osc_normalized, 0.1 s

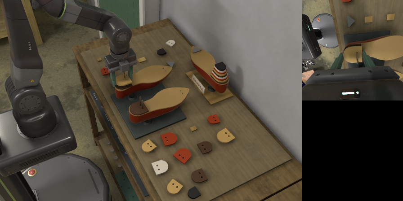R 411 -45 999, 0 0 -100, 100 0 0, 57. Base. Camera 106 -909 1919, 29 59 -76, 90 -44 0

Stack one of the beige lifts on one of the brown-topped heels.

[-0.002, 0.000, -0.020, 0.000, 0.004, 0.014, -0.24, 0.000, 0.000, 0.000]
